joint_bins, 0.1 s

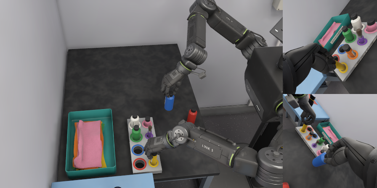R joints 123 31 -108 114 -99 63 -109, 494 -30 217, 0 0 -100, 96 30 0, 15, tips 12 25 105, 18 53 106, 3 54 105, -11 47 102, -23 49 92. L joints 111 47 -118 101 75 -45 46, 591 184 114, 1 0 -100, -96 29 -1, 16, tips 13 -24 104, 17 -53 105, 4 -53 106, -11 -47 102, -23 -49 92. Torso joints 610. Base. Camera 739 782 1107, -10 -68 -73, -99 12 3

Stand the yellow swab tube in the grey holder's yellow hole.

128 128 128 128 128 128 128 1 128 128 128 128 128 128 128 128 128 128 128 128 128 128 128 127 128 127 129 125 129 131 3 128 128 128 128 128 128 128 128 128 128 128 128 128 128 128 128 128 128 128
